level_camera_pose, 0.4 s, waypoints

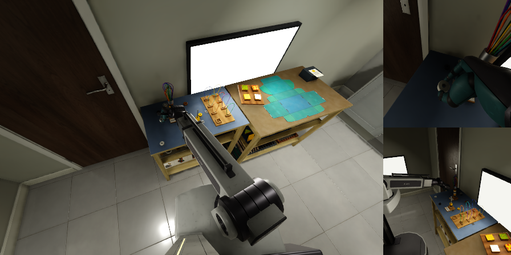R -199 788 588, -42 90 -12, -23 2 97, 8, tips 16 26 122, 16 65 123, 7 32 73, -8 29 66, -17 31 58. Base. Camera 892, 0 84 55, 100 0 0
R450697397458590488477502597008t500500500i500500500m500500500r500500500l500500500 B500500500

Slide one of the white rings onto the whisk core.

R474687398460591489476502597000t502516495i502484496m500500497r499500497l501500500
